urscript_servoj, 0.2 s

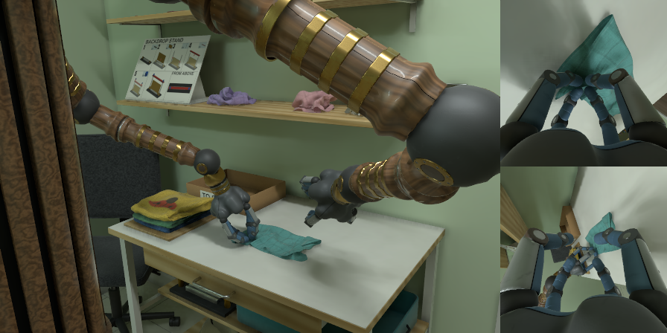R joints 87 63 -131 112 53 -6 -141, 603 -212 200, 63 62 -47, -73 27 -62, 60, tips 0 -39 179, 40 0 178, 0 40 178, -39 0 179. L joints 47 53 -120 93 34 -48 -100, 624 68 21, 32 -25 -91, 95 16 29, 14, tips 0 18 176, 16 0 175, 0 -15 174, -15 0 174. Torso joints 522. Base. Camera -357 -725 617, 76 59 -28, 61 -79 -4
servoj([1.5126, 1.0991, -2.2802, 1.9520, 0.9179, -0.1062, -2.4670]) # right
rq_move(177) # right
set_thumb([0.000, -0.039, 0.179]) # right
set_index([0.040, 0.000, 0.178]) # right
set_middle([0.000, 0.040, 0.178]) # right
set_ring([-0.039, 0.000, 0.179]) # right
servoj([0.8124, 0.9280, -2.0887, 1.6299, 0.5878, -0.8393, -1.7532]) # left
rq_move(237) # left
set_thumb([0.000, 0.018, 0.176]) # left
set_index([0.016, 0.000, 0.175]) # left
set_middle([0.000, -0.015, 0.174]) # left
set_ring([-0.015, 0.000, 0.174]) # left
set_torso([0.522])
set_base([0.000, 0.000, 0.0000])

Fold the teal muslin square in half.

servoj([0.8142, 0.9275, -2.0904, 1.6293, 0.5868, -0.8375, -1.7536]) # left
rq_move(241) # left
set_thumb([0.000, 0.016, 0.175]) # left
set_index([0.013, 0.000, 0.174]) # left
set_middle([0.000, -0.012, 0.173]) # left
set_ring([-0.012, 0.000, 0.173]) # left
